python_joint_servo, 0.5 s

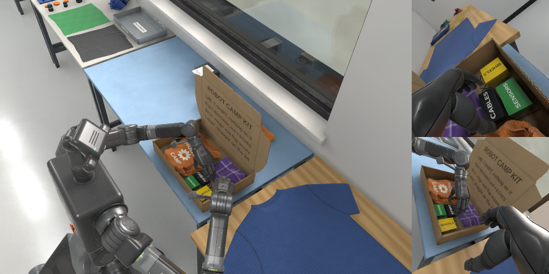R joints 49 66 -23 123 91 -71 4, 419 -223 232, 7 21 -98, 71 67 20, 84, tips 15 -3 124, 21 97 126, 4 96 125, -13 97 122, -28 98 106. L joints 60 20 -51 79 83 -77 -45, 505 8 57, -4 -8 -100, -2 100 -8, 80, tips 15 1 125, 21 -95 125, 4 -94 125, -13 -95 122, -27 -94 107. Torso joints 260. Base. Camera -56 -815 1385, 39 55 -74, 82 -57 1
right.servo_j([0.857, 1.151, -0.399, 2.142, 1.590, -1.240, 0.076])
right.gripper.move(0.084)
right.move_thumb(0.015, -0.003, 0.124)
right.move_index(0.021, 0.097, 0.126)
right.move_middle(0.004, 0.096, 0.125)
right.move_ring(-0.013, 0.097, 0.122)
right.move_little(-0.028, 0.098, 0.106)
left.servo_j([1.046, 0.342, -0.890, 1.380, 1.452, -1.347, -0.781])
left.gripper.move(0.080)
left.move_thumb(0.015, 0.001, 0.125)
left.move_index(0.021, -0.095, 0.125)
left.move_middle(0.004, -0.094, 0.125)
left.move_ring(-0.013, -0.095, 0.122)
left.move_little(-0.027, -0.094, 0.107)
torso.move(0.260)
base.move(0.000, 0.000, 0.000)

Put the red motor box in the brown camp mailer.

right.servo_j([0.854, 1.151, -0.400, 2.142, 1.588, -1.238, 0.075])
right.move_thumb(0.015, -0.002, 0.124)
right.move_ring(-0.013, 0.096, 0.122)
left.servo_j([1.149, 0.418, -0.843, 1.483, 1.521, -1.438, -0.643])
left.move_thumb(0.015, 0.001, 0.124)
left.move_index(0.021, -0.094, 0.125)
left.move_ring(-0.013, -0.094, 0.122)
left.move_little(-0.027, -0.096, 0.107)
torso.move(0.261)
